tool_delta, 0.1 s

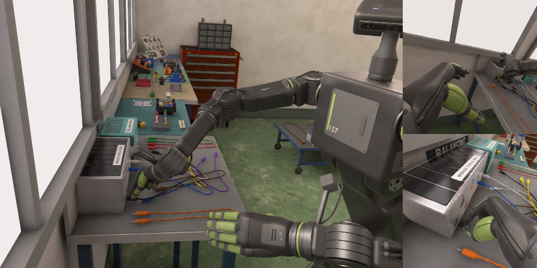R -174 557 888, -47 88 -8, -19 -1 98, 0, tips 17 41 123, 22 51 124, 6 45 63, -10 43 56, -22 41 51. L 99 412 570, -30 53 79, 95 23 21, 96, tips 15 12 123, 21 -106 124, 4 -106 125, -13 -107 122, -28 -104 102. Base. Camera 602, 2 36 93, 100 -6 0

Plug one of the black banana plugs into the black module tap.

R501498503500500500500t499512495i497487494m500500500r500500500l501499501 L500500500 B500500500
